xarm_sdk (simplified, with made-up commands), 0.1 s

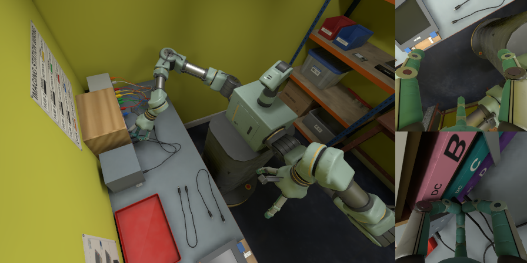R 596 -245 887, 62 -1 -79, -79 0 -62, 4, tips 0 -9 130, 9 5 132, -10 5 132. L 271 335 1125, 0 0 -100, 0 -100 0, 142, tips 0 82 147, 71 -41 147, -71 -41 147. Base. Camera 629 328 1714, -34 -45 -82, -86 49 9
right.set_servo_cartesian([596.3, -244.6, 887.2, -141.8, -0.1, -90.4])
right.set_gripper_position(25)
right.move_thumb(0.0, -8.8, 129.5)
right.move_index(9.3, 5.0, 131.7)
right.move_middle(-9.8, 4.7, 131.8)
left.set_servo_cartesian([271.0, 334.8, 1125.2, -179.9, 0.0, 0.0])
left.set_gripper_position(850)
left.move_thumb(0.0, 82.0, 146.6)
left.move_index(71.1, -41.1, 146.5)
left.move_middle(-71.1, -41.0, 146.5)
base.move(0.0, 0.0, 0.0)

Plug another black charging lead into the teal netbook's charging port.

right.set_servo_cartesian([579.9, -244.9, 903.4, -142.8, -0.8, -89.9])
right.set_gripper_position(122)
right.move_thumb(0.0, -19.8, 133.5)
right.move_index(15.3, 8.7, 132.5)
right.move_middle(-15.8, 9.7, 132.8)
left.set_servo_cartesian([270.9, 335.0, 1125.2, -179.8, -0.1, 0.0])
base.move(0.1, 0.0, 0.0)
